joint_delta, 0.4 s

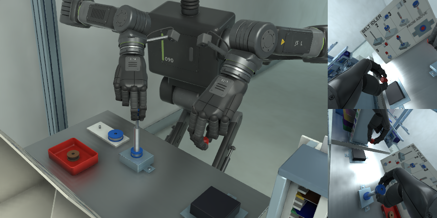R joints 118 5 -90 76 -97 66 -138, 558 127 152, 3 2 -100, 83 56 4, 21, tips 15 27 124, 23 63 125, 6 63 125, -10 42 56, -22 41 51. L joints -46 129 69 78 100 -66 15, 614 329 183, 0 0 -100, -98 19 0, 9, tips 15 -34 124, 24 -59 125, 6 -59 125, -10 -43 56, -22 -42 51. Torso joints 192. Camera 1181 540 588, -76 -42 -49, -50 86 5

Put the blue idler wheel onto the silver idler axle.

R498502499500499498498485t501510498i499495498m501496499r500500500l501499501 L500500500500500500500491t499492498i499504499m500504498r500500500l501500500
